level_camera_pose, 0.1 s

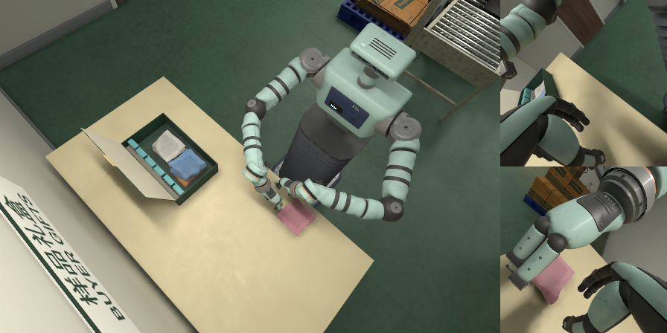R 176 1128 344, 5 100 -5, 72 -7 -69, 38, tips 12 14 104, 18 65 105, 3 65 105. L 232 1129 400, 5 100 -5, 72 -7 -69, 39, tips 13 -14 105, 18 -65 106, 3 -65 105. Base. Camera 1257, 7 91 41, 100 -7 0
R544782336505600495572493431038t500500500i500500500m500500500 L558782350505600495572493431039t500500500i500500500m500500500 B500500500

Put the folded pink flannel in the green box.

Rt500499500 Lm500499500 B484539500
